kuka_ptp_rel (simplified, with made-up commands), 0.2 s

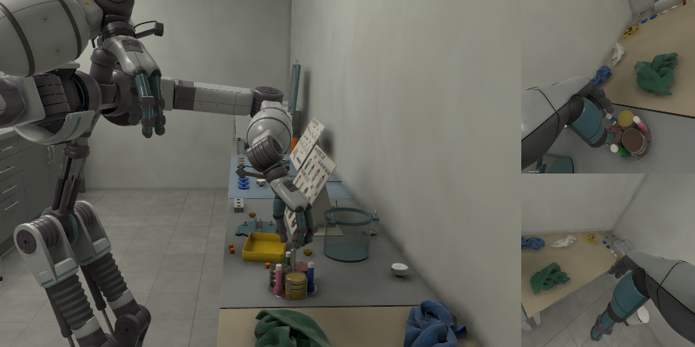R joints 126 81 -72 139 80 -115 90, 460 -386 1298, -1 1 -100, 75 -67 -1, 119, tips 21 -14 152, 30 130 154, 6 130 155. L joints 103 35 -102 111 42 -57 67, 687 -34 946, 5 -2 -100, -90 44 -5, 35, tips 22 -28 153, 33 -84 154, 9 -84 154. Torso joints 506. Base. Camera 953 -1176 1417, -29 93 -24, 95 30 1

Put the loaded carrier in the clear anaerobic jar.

L: PTP_REL {A1 -0.17, A2 -0.22, A3 -0.04, A4 -0.19, A5 -0.57, A6 0.32, A7 -0.34}
L: GRIP(29.1)
L: SET_thumb({thumb_x 0.1, thumb_y -2.3, thumb_z 0.0})
L: SET_index({index_x 0.0, index_y 1.3, index_z 0.0})
L: SET_middle({middle_x 0.0, middle_y 1.1, middle_z 0.0})
